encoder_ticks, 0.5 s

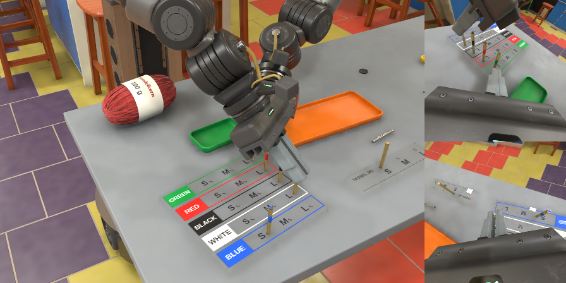R joints 91 13 -116 60 -28 0 -70, 779 -77 57, 55 38 -74, 58 -82 0, 5. L joints 82 11 -118 84 0 -26 -80, 655 -78 27, 60 -64 -49, -73 -68 0, 0. Torso joints 717. Camera 1177 -438 525, -70 37 -62, 47 88 -1
3085,2196,730,2734,1735,2053,1247,5,2984,2174,700,3008,2049,1755,1134,0,717

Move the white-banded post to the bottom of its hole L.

3082,2195,730,2730,1738,2053,1244,18,2982,2170,699,3000,2041,1760,1138,0,717
